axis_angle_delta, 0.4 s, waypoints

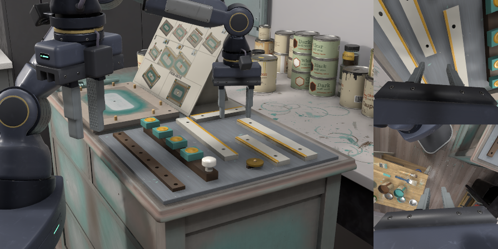R 353 -184 237, 0 0 -100, 50 86 0, 26. L 532 361 78, -1 0 -100, -98 -18 0, 52. Base. Camera 587 -814 480, -14 93 -35, 99 14 -1

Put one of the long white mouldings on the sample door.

right position: 0.0 0.0 0.0; rotation: 0.48 0.88 -0.02 0.1
left position: 10.9 -2.1 -0.4; rotation: 0.00 -0.01 1.00 25.0
base: 0.0 0.0 0.0
